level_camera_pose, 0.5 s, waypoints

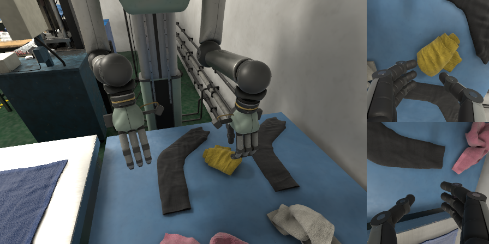R -134 396 353, 14 93 -35, 33 -37 -87, 50, tips 0 -35 145, 23 32 146, 0 33 147, -23 33 146. L 157 430 417, -3 100 0, -28 -1 96, 42, tips 0 31 145, 23 -29 147, 0 -29 147, -23 -29 147. Base. Camera 1378, -1 62 78, 100 2 0
R466599338514593465533463413050t500500500i500500500m500500500r500500500 L539608354497600500472499596042t500500500i500500500m500500500r500500500 B500500500

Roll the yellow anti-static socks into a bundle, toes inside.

Rt500499500i500501500 L530611349494599511507489599042
